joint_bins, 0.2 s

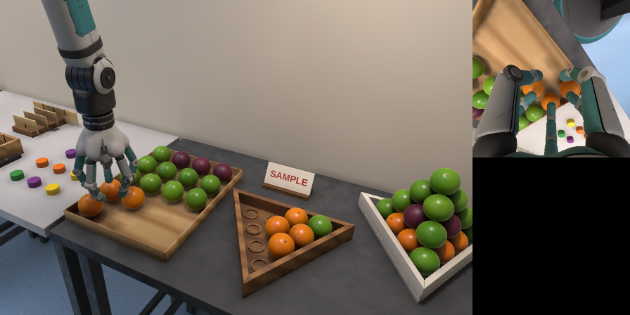R joints -31 44 123 -1 13 -77, 408 208 950, 0 0 -100, -32 95 0, 57, tips 0 -37 147, 34 -11 147, 21 29 147, -22 30 147, -35 -11 147. Torso joints 892. Base. Camera 194 -467 1404, 57 66 -49, 77 -64 4

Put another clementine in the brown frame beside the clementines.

109 132 126 127 126 155 92 128 128 128 128 128 128 128 128 128 128 128 128 128 128 128 128 128 128 128
